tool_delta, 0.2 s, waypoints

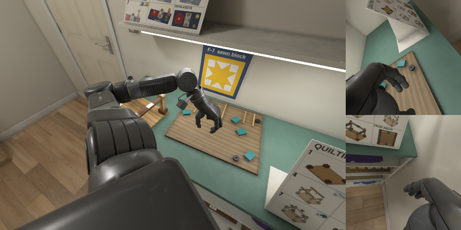R 429 414 -279, -24 97 -8, 92 26 30, 96, tips 15 -12 123, 21 106 124, 4 106 125, -13 107 122, -28 104 102. L 137 458 370, -1 100 -1, -93 -1 37, 38, tips 15 -20 124, 24 -73 125, 6 -73 125, -10 -40 66, -21 -39 59. Base. Head 62 46. Camera 618, 0 72 70, 100 0 0

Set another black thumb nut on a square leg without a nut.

R500499500500500500500 L500478505501500507499t500500500i500500500r500500500l499500499 B500500500
